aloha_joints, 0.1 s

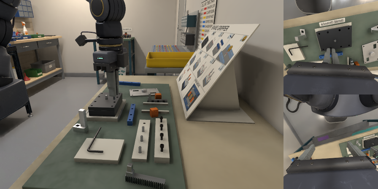R joints -48 -4 -9 113 -16 84 43, 273 -121 320, 0 0 -100, 0 100 0, 110. L joints 1 33 -3 104 -26 44 13, 457 245 84, 0 0 -100, 3 100 0, 5. Torso joints 535. Base. Camera 693 -208 266, -29 89 -36, 95 31 -1
[0.024, 0.579, -0.058, 1.817, -0.460, 0.775, 0.232, 0.04, -0.839, -0.066, -0.152, 1.976, -0.280, 1.464, 0.751, 1.00, 0.535, 0.000, 0.000, 0.000]

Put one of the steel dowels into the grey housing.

[0.028, 0.594, -0.062, 1.819, -0.464, 0.756, 0.234, 0.00, -0.839, -0.065, -0.153, 1.976, -0.280, 1.464, 0.751, 1.00, 0.535, 0.000, 0.000, 0.000]
